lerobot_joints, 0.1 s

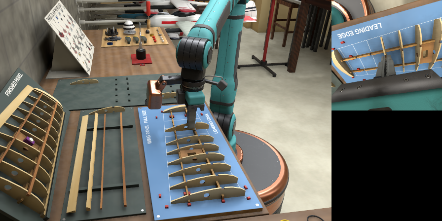R joints -57 -13 118 0 75 59, 307 379 41, 0 0 -100, 4 100 0, 2. Camera 536 1162 538, -16 -86 -49, -98 19 0
{"j1.pos": -57.0, "j2.pos": -13.0, "j3.pos": 118.4, "j4.pos": 0.0, "j5.pos": 74.6, "j6.pos": 59.4, "grip.pos": 2}

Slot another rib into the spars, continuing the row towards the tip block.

{"j1.pos": -57.0, "j2.pos": -12.9, "j3.pos": 118.8, "j4.pos": 0.0, "j5.pos": 74.1, "j6.pos": 59.4, "grip.pos": 0}
